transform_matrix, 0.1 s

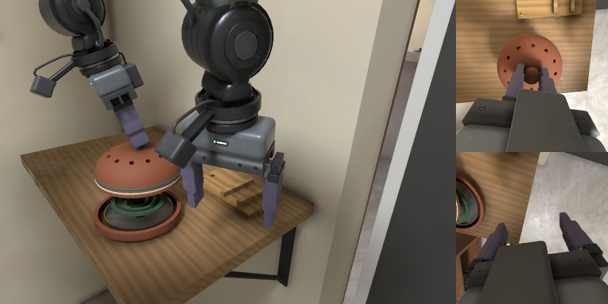R 482 -169 118, 16 7 -98, 42 -91 0, 94. L 468 58 151, 33 -8 -94, -25 -97 0, 29. Base. Camera 243 -406 335, 64 66 -39, 73 -68 3
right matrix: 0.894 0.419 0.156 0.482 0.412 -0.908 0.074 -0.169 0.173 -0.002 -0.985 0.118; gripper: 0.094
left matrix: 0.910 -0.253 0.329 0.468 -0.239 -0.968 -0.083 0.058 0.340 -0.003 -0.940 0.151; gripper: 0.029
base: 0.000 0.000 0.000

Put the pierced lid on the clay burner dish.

right matrix: 0.894 0.419 0.157 0.482 0.412 -0.908 0.075 -0.169 0.174 -0.002 -0.985 0.118
left matrix: 0.910 -0.253 0.329 0.466 -0.239 -0.967 -0.084 0.055 0.339 -0.002 -0.941 0.150; gripper: 0.000
